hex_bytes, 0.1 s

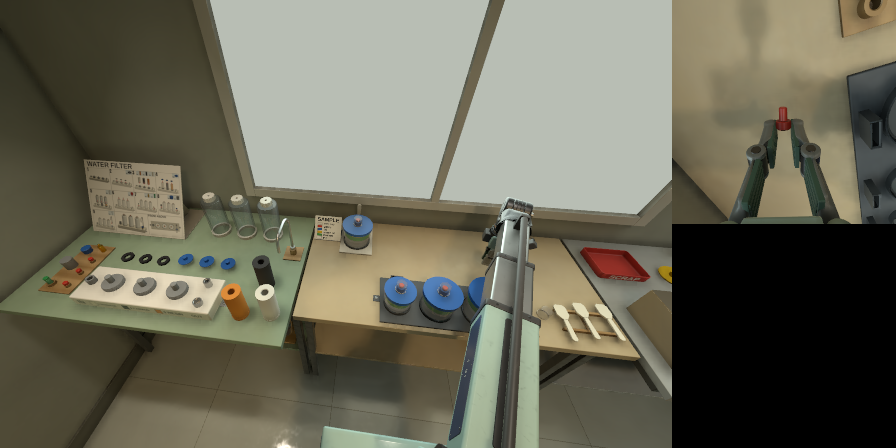R 544 740 621, 0 100 0, -38 0 -92, 14. Base. Camera 801, 0 67 74, 100 0 0

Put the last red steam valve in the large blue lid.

80386576881975C839E89800800800
